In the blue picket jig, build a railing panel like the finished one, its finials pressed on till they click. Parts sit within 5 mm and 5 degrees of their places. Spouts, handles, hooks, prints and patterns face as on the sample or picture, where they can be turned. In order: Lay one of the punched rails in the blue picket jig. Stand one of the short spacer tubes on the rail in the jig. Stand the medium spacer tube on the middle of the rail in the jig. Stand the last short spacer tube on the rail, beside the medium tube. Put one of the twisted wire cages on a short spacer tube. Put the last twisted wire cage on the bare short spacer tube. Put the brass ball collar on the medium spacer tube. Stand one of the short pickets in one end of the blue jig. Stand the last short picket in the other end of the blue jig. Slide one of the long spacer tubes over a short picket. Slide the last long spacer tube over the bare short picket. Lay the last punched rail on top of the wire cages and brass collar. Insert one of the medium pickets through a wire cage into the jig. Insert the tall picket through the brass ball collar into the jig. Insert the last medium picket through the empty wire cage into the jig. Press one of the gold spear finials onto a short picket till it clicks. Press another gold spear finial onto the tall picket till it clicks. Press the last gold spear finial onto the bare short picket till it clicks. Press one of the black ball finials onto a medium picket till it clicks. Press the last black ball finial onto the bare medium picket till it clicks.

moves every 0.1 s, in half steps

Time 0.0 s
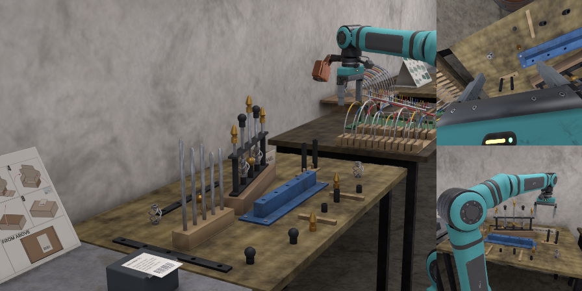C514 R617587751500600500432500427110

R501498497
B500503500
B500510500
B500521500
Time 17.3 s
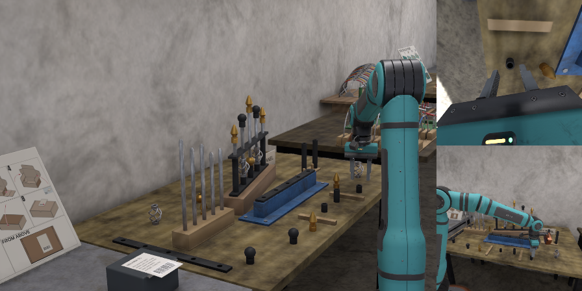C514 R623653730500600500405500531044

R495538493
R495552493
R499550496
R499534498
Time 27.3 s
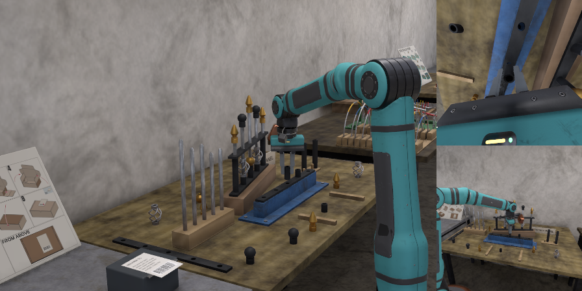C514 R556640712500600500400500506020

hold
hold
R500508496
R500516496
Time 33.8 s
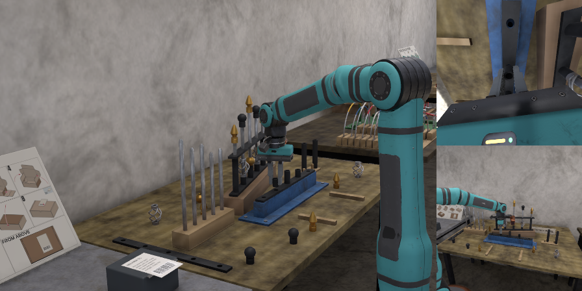C514 R544644694500600500405500531019

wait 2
R501508497
R501518497
R501518497
R501512497500500500516
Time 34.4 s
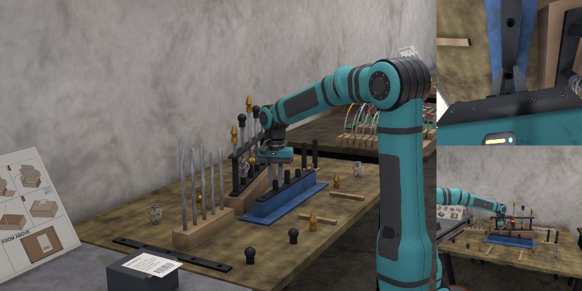C514 R544646694500600500405500531019

hold
hold
hold
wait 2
R499472498
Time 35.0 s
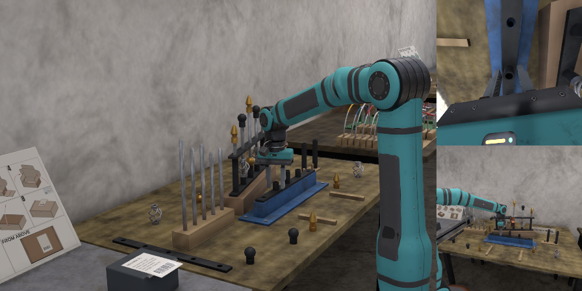C514 R544647694500600500405501531035

R499444498
R499406498
R499382496
R493364494
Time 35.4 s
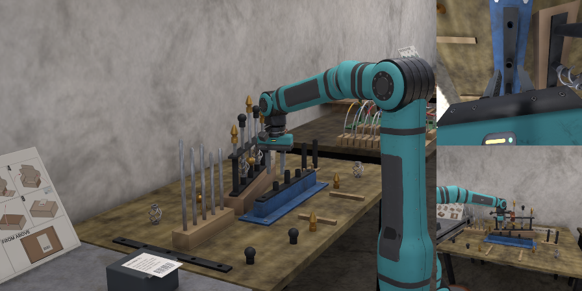C514 R544632694500600500405500531035

R487358488
R474358478
R458366469500500500508
R437382456
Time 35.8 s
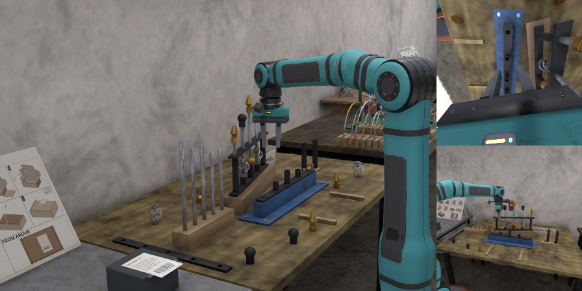C514 R540611691500600500405500531035

R420400444
R404426431
R392450422
R385474421
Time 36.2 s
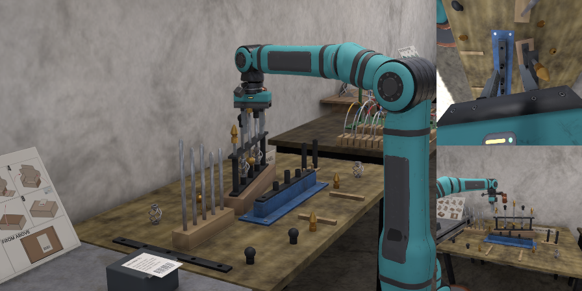C514 R525597681501600500405501531043

R377488424
R371498430
R366500439
R364500451
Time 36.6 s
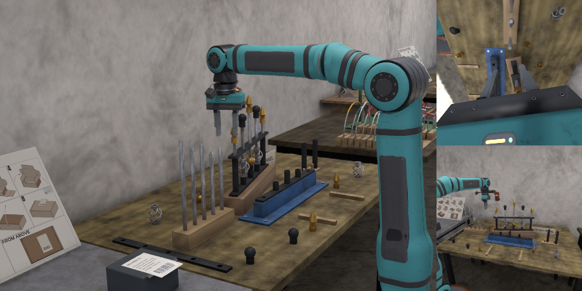C514 R502596668501600500405501531043

R361500465
R358500479
R356502488
R357510497
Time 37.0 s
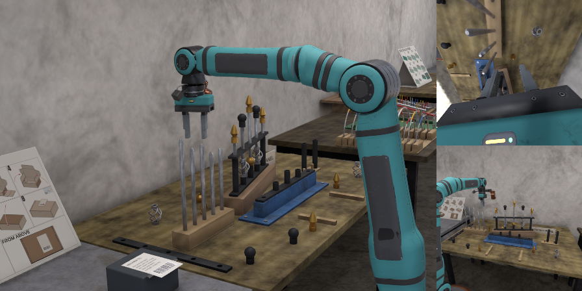C514 R478596665501600500405501531043

R359520502
R369544507
R380566507
R403592506
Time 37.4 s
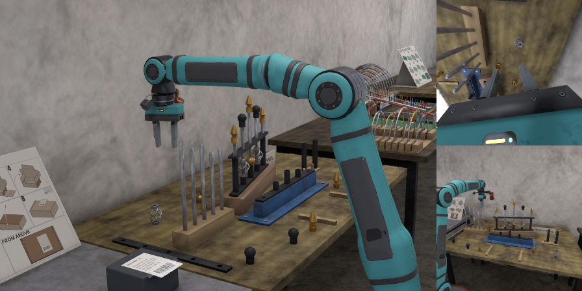C514 R458602665501600500405501531043

R423610502
R448626504
R467634502
R481634501
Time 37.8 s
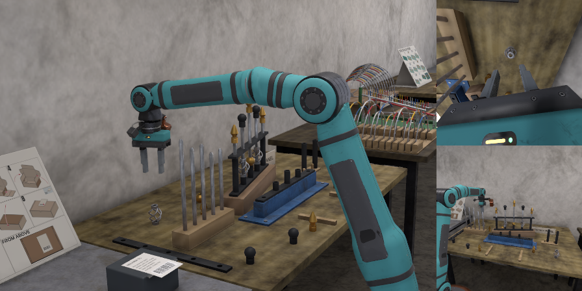C514 R446625666501600500405501531043

R493626498
R499602498
R502576499
R503542501
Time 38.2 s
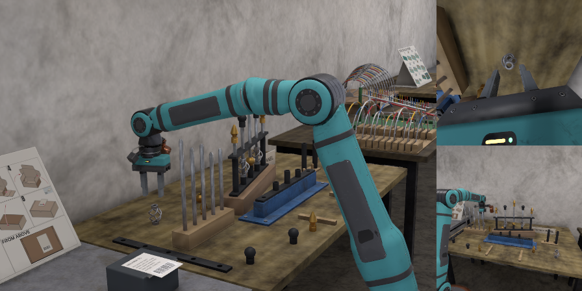C514 R445643666501600500405501531043

R503520501
hold
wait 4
R504498499
hold
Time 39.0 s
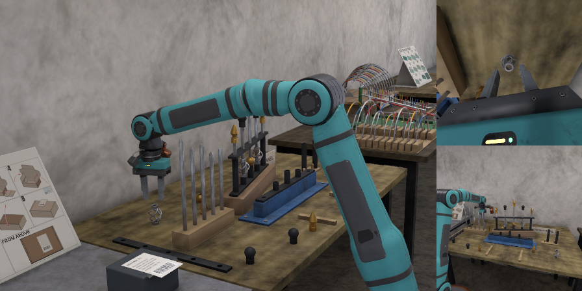C514 R445644666500600500405500531043

hold
R503496501
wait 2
R503514501
R503528501
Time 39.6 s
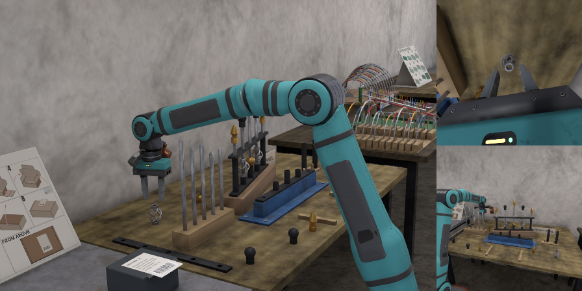C514 R445645666500600500405500531043

R503536501
R503530501
R503516501
R502508499
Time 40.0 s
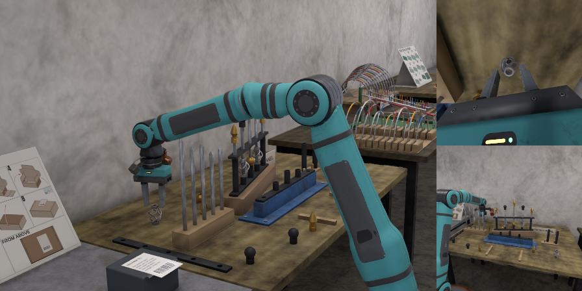C514 R446651666500600500405500531043

hold
hold
R502498499501500502460
R503498501501500502460
